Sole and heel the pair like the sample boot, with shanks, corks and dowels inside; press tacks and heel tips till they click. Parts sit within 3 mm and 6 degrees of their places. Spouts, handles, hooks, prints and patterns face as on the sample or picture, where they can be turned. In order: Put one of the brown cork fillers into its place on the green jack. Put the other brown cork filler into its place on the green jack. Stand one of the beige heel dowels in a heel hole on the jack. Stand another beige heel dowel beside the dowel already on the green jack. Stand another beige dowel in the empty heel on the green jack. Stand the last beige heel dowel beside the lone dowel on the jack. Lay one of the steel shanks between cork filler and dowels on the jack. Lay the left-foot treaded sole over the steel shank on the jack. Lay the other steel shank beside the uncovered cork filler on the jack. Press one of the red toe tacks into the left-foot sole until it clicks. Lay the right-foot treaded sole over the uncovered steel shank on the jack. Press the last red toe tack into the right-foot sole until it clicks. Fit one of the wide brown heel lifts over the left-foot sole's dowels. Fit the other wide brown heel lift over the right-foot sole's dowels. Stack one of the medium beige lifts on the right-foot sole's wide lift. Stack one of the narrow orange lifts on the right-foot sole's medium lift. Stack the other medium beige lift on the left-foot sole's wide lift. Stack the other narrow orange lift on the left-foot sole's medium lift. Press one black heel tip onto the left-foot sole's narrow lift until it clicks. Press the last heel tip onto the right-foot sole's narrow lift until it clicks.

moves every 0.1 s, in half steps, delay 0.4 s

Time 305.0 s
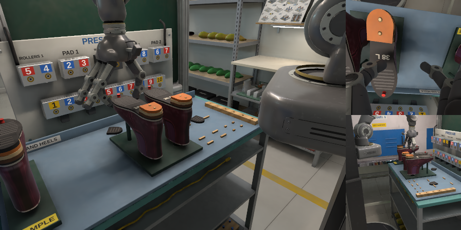C525 R457557410501600494429496430075t500451675i530621660m500549678r470620661e531427393

R428562553499496506500
R445576558499504506500
R461584561499512506500
R473590560501516506500
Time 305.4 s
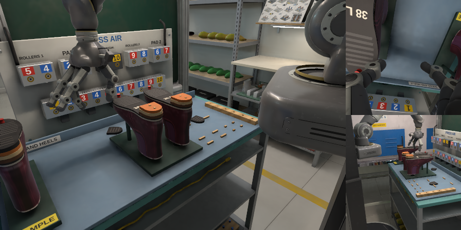C525 R434563417499600493438494422076t500450676i530624657m500549678r470624657e516442400

R484594556501520506500
R496590548501520506500
R507582536501518506500
R512564523501512506500
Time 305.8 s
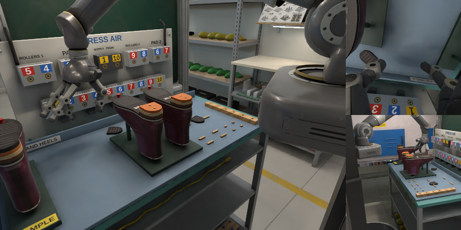C525 R421579429497600491437491423076t500450675i530625657m500549678r470624657e505461408

R510544512501506504500
R505524505
R502508500500502500500
hold
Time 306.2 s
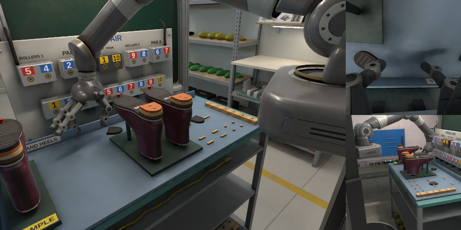C525 R419599440492599492427489433076t500450675i530625657m500549678r470624657e502476414

R502500500
hold
hold
R504508501
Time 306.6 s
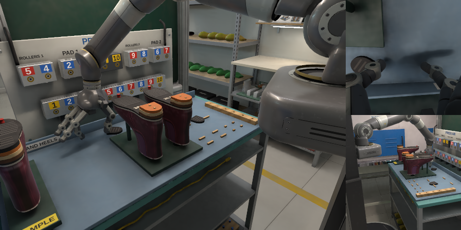C525 R420605441491599492425488435076t500450675i530625657m500549678r470624657e501479416

R505518503
R504520503
R500516502
R494508507
R491502514
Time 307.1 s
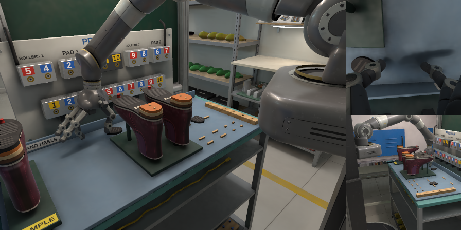C525 R421606441491599492425488435076t500450675i530625657m500549678r470624657e502480416

R488500520
R485502523
R485500523t500499501
R488500518
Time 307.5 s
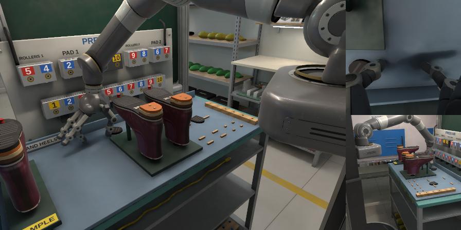C525 R421609442491599492425488435076t500450675i530625657m500549678r470624657e501483417

R494500511
hold
hold
R500498498
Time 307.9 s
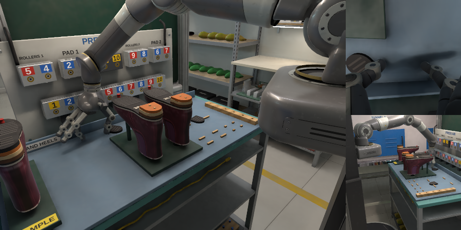C525 R418609447491599492425488435076t500450675i530625657m500549678r470624657e500488417

R501494496
R501484496
R499476494500498500500
R494474478502490500500
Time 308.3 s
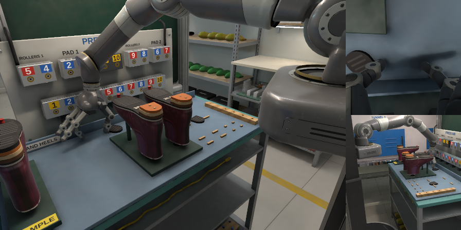C525 R417609448491599492425488435076t500449676i530625657m500549678r470624657e500490417

R490478461502478498500
R483486456503458496500
R479496455503440496500
R478504457502430498500
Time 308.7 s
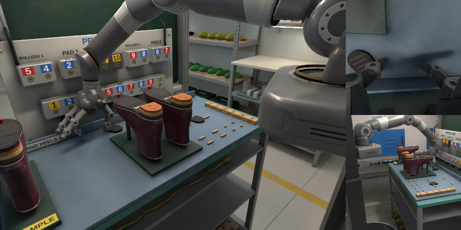C525 R417606447491599492425488435077t500449676i530625657m500549678r470624657e500487417

R479504463502426498500t500504497m500496497
R486506469502426498500t500510490m500488486
R493506476502428500500t500512484m500488485
R502506488502432500500t500511494i500498502m500491498r500499501
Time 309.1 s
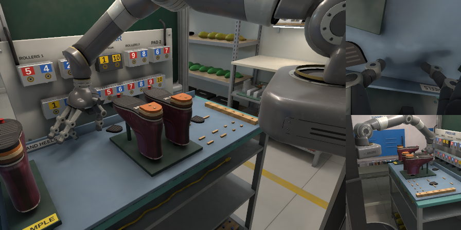C525 R414603438495600492449490415077t500449676i530625657m500549678r470624657e498486413

R513506505504440501500t500499499i500500501m500500497r500501499
R526506524502454500500t500499498m500500497
R537504540502468500500r500501499
R541502549502490500500t500501495
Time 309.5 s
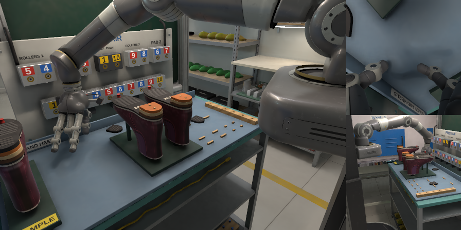C525 R410604431500600492504492400056t500458668i530625657m500537667r470624657e495491410

R540502551502512500500t500504500i500499500m500493498r500498502
R538502555500536500500t500511499i500497503m500481492r500495505
R535500556500556500500t500499499i500502498m500502500r500501500
R533500556502568500500m500508502
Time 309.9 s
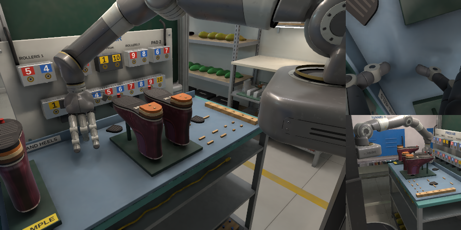C525 R416605435502600495540494409051t500461663i530624658m500535663r470625657e497489413

R532502552502570500500r500502498
R532504554502568500500t500497500
R534506552502564500500r500502498
R534504544500558498500
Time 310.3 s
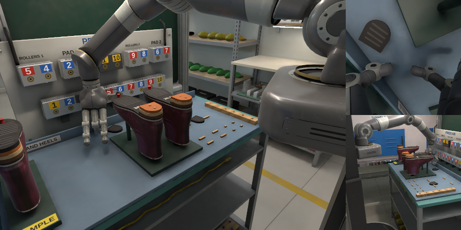C525 R424606448501600495516495401034t500468661i530621661m500525659r470623659e502485420

R534502534502548498500r500503497
R524500521502528498500
R511498508502510498500
R496500499502492498500
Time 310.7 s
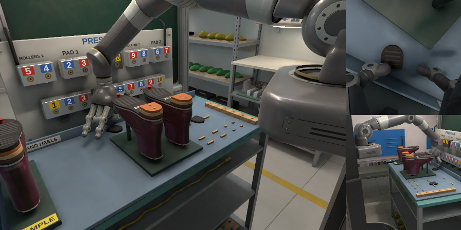C525 R431607459498600497464497407050t500462660i530625657m500536662r470622659e506483423

R486502491502480498500
R486508491502482498500
R491512496502490498500
R498510500
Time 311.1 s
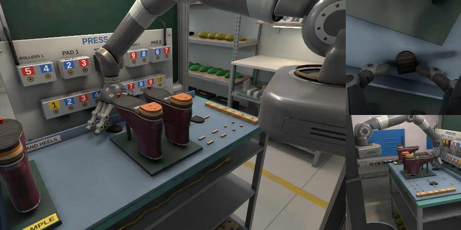C525 R437607465499600499442498418051t500462660i530625657m500536662r470622659e507481424

hold
R500500500
hold
R500502500
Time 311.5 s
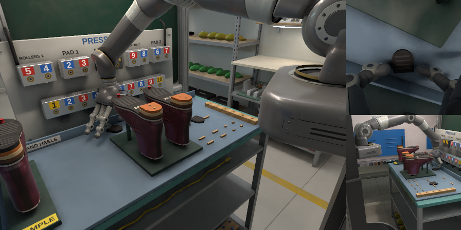C525 R434608463500600500452500412051t500462660i530625657m500536662r470622659e505484423

R500512500
R500520500
R498522500
R500518500
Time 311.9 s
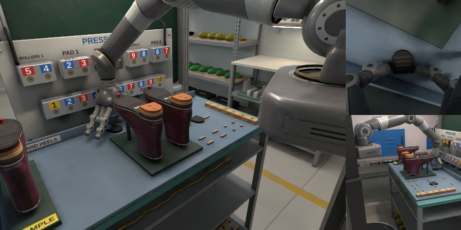C525 R434609463500600500452500412051t500462660i530625657m500536662r470622659e505484423

R500512500
R500506500
hold
hold
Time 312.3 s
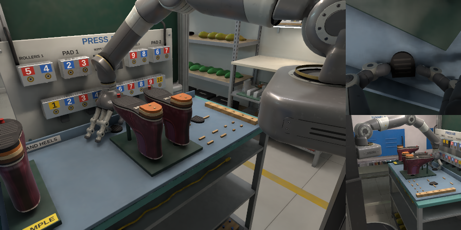C525 R434613463500600500452500412051t500462660i530625657m500536662r470622659e505487423

hold
Rm500492498r500503498
Rt500503499i500499501m500495499r500502498
Rt500510496i500494505m500486495r500499501
Rt500509497i500493506m500490497r500493505
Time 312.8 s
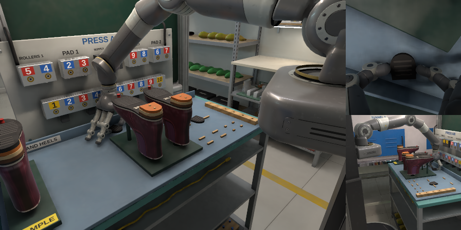C525 R434614463500600500452500412051t500462660i530625657m500536662r470622659e504488423

Rt500505498i500492506m500495498r500493506
Rt500502500i500494505m500499500
Ri500497502r500497503
Rr500499501
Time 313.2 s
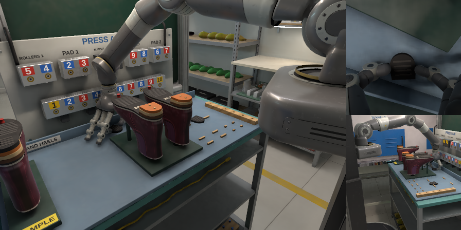C525 R434614463500600500452500412046t500464659i530621660m500532661r470623658e504488423

Ri500500499r500501499
Ri500501499r500503497
R500500500
hold
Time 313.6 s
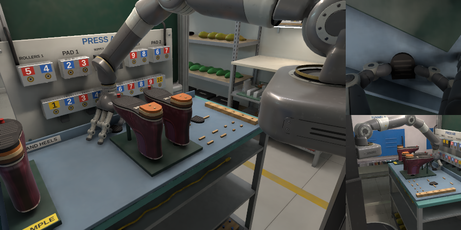C525 R434614463500600500452500412045t500464659i530615665m500532661r470617664e504488423

Rt500504498i500501500m500496498
hold
hold
R500498500t500504498i500499501m500495498
Rm500493498r500505496
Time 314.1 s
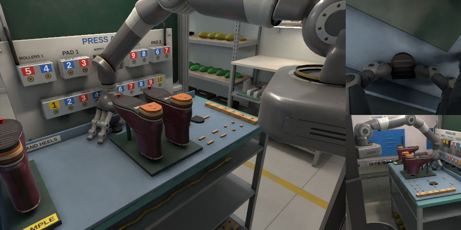C525 R434614463500600500452500412045t500464659i530616664m500533661r470614666e504488423

R500498500
Rt500505498m500492497r500504497
hold
Rt500506497m500490496r500501499
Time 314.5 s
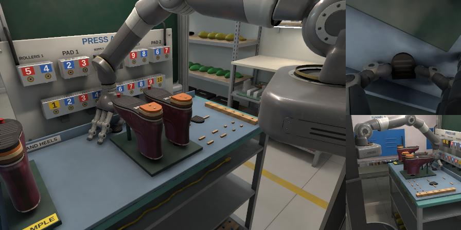C525 R434614463500600500452500412045t500465659i530617664m500533661r470614666e504488423

hold
Rt500507497i500499501m500489496r500499501
Rt500508497m500488495r500497502
R500498500
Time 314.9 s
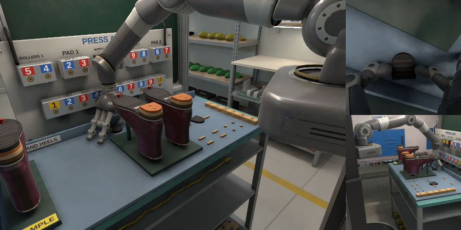C525 R434614463500600500452500412045t500465659i530616664m500533661r470617664e504488423

R500496500t500509496m500486494
R500496500r500496502
R500494500t500510496i500499501m500485494r500495503
R500484498t500512496m500482493r500494504
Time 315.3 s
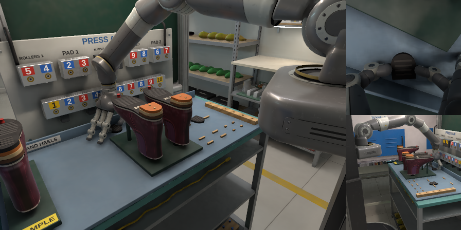C525 R434614463500600500452500412045t500465658i530616665m500533661r470615665e504488423

R502474498500502500500i500498501m500481493r500494504
R504464499500506500500
R504458499500510500500t500513495i500498501m500480492r500496502
R505454497498510500500t500514494i500495503m500479491r500497502
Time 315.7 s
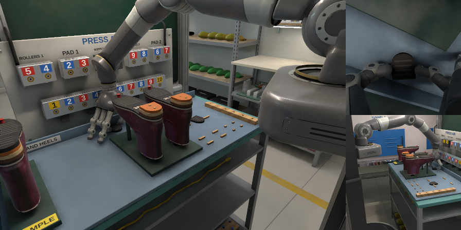C525 R434612463500600500452500412044t500465658i530615666m500533660r470610668e505487423

R507448497498512500500i500493504r500497502
R511438496500514500500t500515494i500493504m500478490r500497502
R515428497500516500500i500493504m500477490r500498501
R519414496500518500500t500516493i500493504m500476489
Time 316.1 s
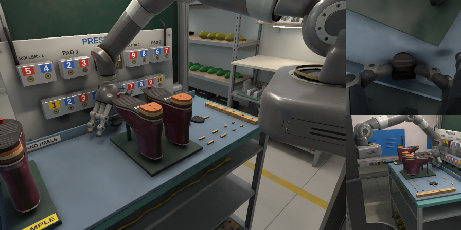C525 R435604463500600500447500415044t500466659i530612667m500533661r470604672e506481422

R525402499498520500500i500493503m500475489r500498500
R533398501498520498500
R537404497498518498500t500517492i500496502m500474488r500496502
R538422485500516498500
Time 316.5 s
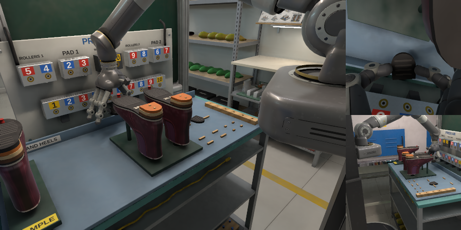C525 R437589462499600500438500421044t500466659i530603672m500533661r470601674e509469420

R541440470500514498500i500498501r500496502
R546454446498510500500
R554460427498508500500
R559468414498508498500
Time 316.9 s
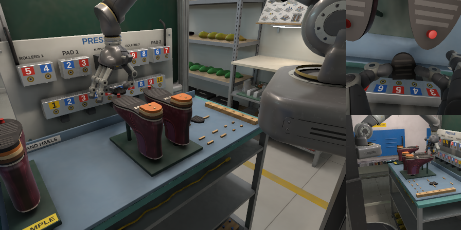C525 R445568462499600500427499431044t500466659i530597675m500533661r470598675e517452416

R558474408500508498500
R556480407500506498500
R558482408498506498500
R558486408
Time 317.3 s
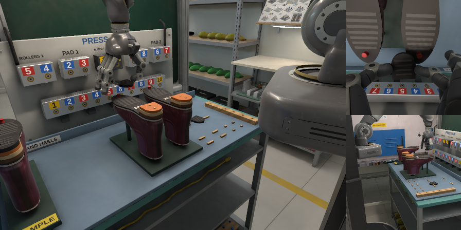C525 R456558448499600500422499438044t500466659i530595676m500533661r470595676e527437407

R556488407498504500500
R553496409498506498500
R550504416498506498500
R538518436
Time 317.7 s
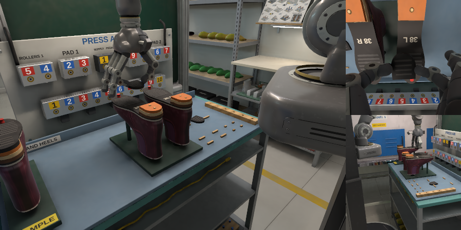C525 R469553428499600501419500442044t500466659i530595676m500533661r470595676e537424395

R527528457498502500500
R515530477
R506524493
R502514498
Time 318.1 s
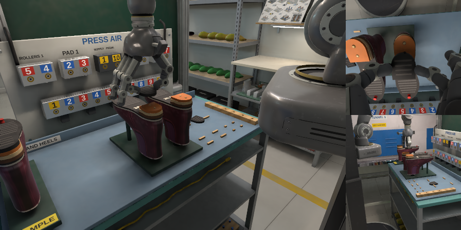C525 R480553408499600501417500445044t500466659i530595676m500533661r470595676e547416384

hold
hold
hold
hold
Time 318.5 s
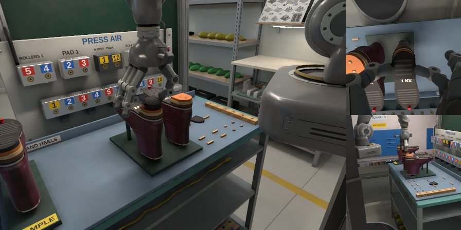C525 R483559404499600500416499445044t500466659i530595676m500533661r470595676e546416383

R498500502496500499500
R498502502492498498500
R500506502494498499500
R500508500
R500508500
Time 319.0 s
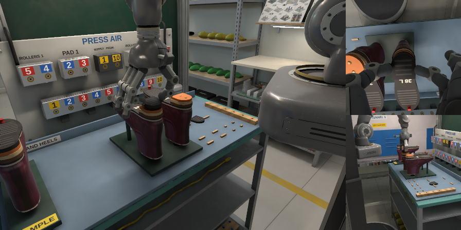C525 R483559404500600499416499445044t500466659i530595676m500533661r470595676e546416383

R500506500
R500506500500498500500
R500508498500494500500
R500500500500500500500
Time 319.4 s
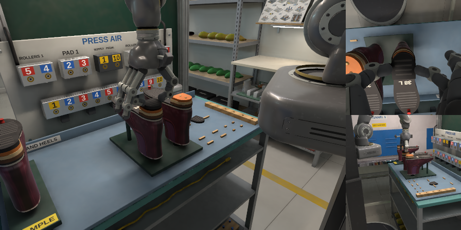C525 R483561404500600496417498445044t500466659i530595676m500533661r470595676e545417385

R500500500500504500500
hold
R500500500
hold
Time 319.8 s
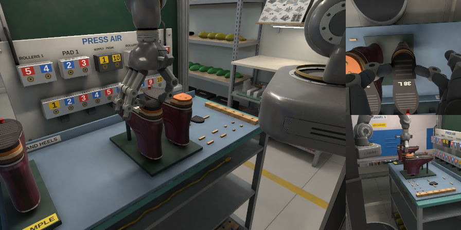C525 R483561404501600496418498443044t500466659i530595676m500533661r470595676e544418386

hold
R500504500
R500508500t500522489m500466482
R500510500t500523488i500499500m500465481
R500514500
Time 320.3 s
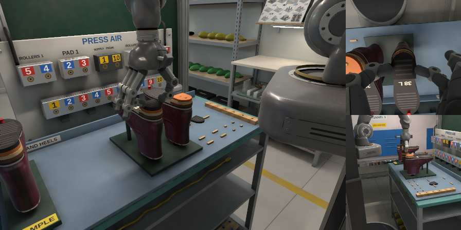C525 R483561404501600496417498445044t500466659i530595676m500533661r470595676e544418385

R500518500
R500520500m500464480
R500524500
R500526500
hold
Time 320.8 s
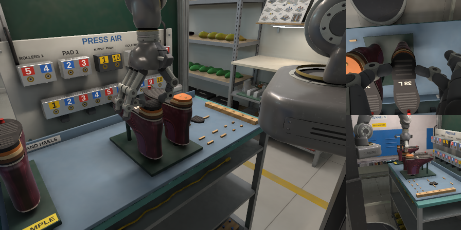C525 R483561404500600496417498445045t500466659i530594676m500534661r470595676e544418386

hold
R500512502t500518493m500472488
R500502502t500506498m500489497
R500500502t500499500m500500501
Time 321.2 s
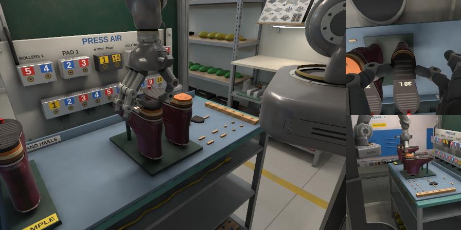C525 R483562404500600496417498445045t500465658i530594676m500534660r470595676e544418386

R500500502t500498499m500502501
R500488502t500496500m500504503
R502474502500502500500t500496501m500504504
R508466512500512500500t500497502i500511495m500502502r500511494
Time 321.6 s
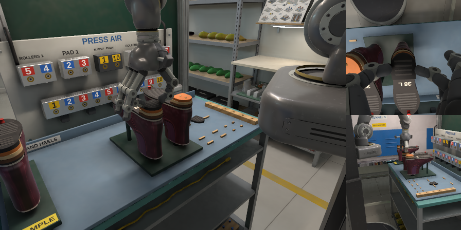C525 R483562404500600496417498445045t500465658i530594676m500533660r470595676e544418385

R517466526500522500500t500499502i500520489r500519489
R529476547500538500500t500500502r500520488
R540486563500554498500i500515490r500518488
R548498575500566498500i500511492
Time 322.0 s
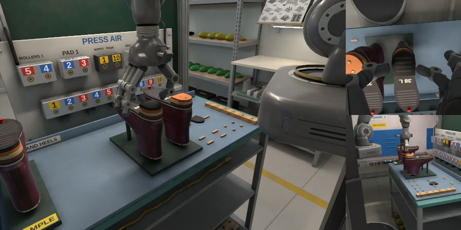C525 R483558404500600496416498446052t500461658i530595676m500537664r470595676e546417384

R552508584502572500500i500509493r500508494
R554516585502574500500i500507495
R552520582500574498500
R549528581500574498500r500501499
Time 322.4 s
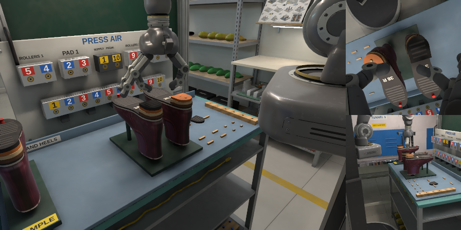C525 R490553416499600496403498478053t500461661i530616664m500537664r470619662e552414383

R545536579502574498500
R542542576502572498500
R538548571502572498500
R534556570502574498500
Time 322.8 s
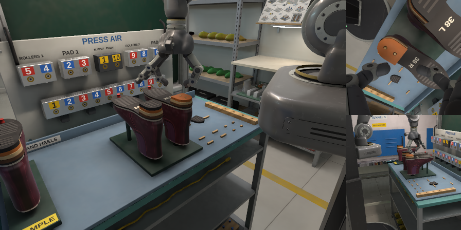C525 R502557435498600497406499535052t500461661i530625657m500537664r470624657e552415388

R533562570502574500500
R533566570502572500500
R533568568500572498500
R531572568500572500500
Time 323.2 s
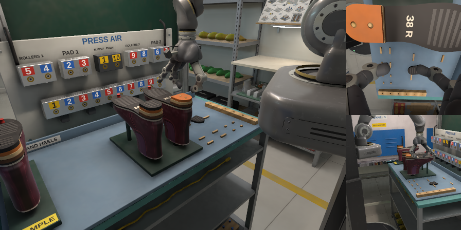C525 R511567452498600499441500581052t500461661i530625657m500537664r470625657e546420397

R531576568502572500500
R531578566502568498500
R527580559502562500500
R517576544502546500500
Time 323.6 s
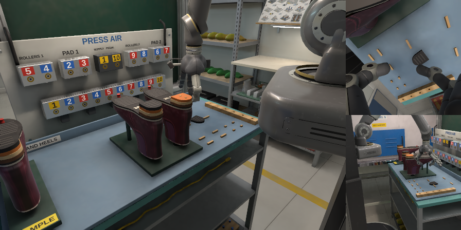C525 R519582467499600499495501600052t500461661i530625657m500537664r470625657e538431410

R512566529502530500500
R507546516502516500500
R501528504502506500500
R498514500
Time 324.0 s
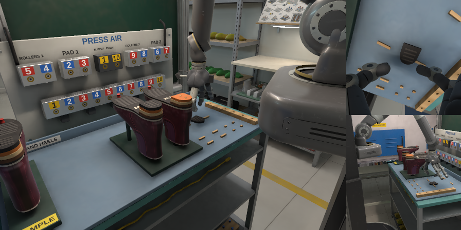C525 R525600481500600500544500590052t500461661i530625657m500537664r470625657e531447424

hold
hold
hold
R500510498
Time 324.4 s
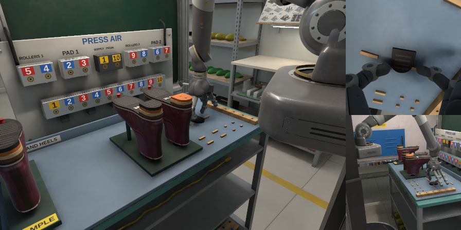C525 R527609484500600500554500584052t500461661i530625657m500537664r470625657e529456431

R500522498500502500500
R500522500
R500516500
R502510500
R502508498
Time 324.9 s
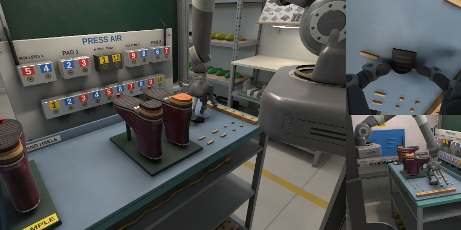C525 R527610484500600500554500584052t500461661i530625657m500537664r470625657e529457431

hold
hold
R500500500m500496496
Rm500489496
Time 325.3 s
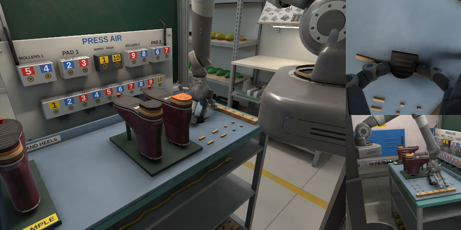C525 R527614484500600500555500584052t500461661i530625657m500537664r470625657e528460433

Rt500504499i500498501m500495499r500498502
Ri500497503r500496503
Rt500507496i500495504m500497498
Ri500495504m500496497r500497503
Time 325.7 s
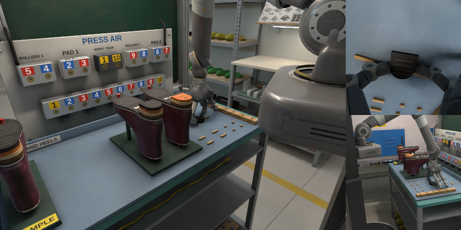C525 R527614484500600500555500584050t500461661i530625657m500534661r470625657e528460433

Ri500498502r500496503
Rt500504499
Ri500505496
hold
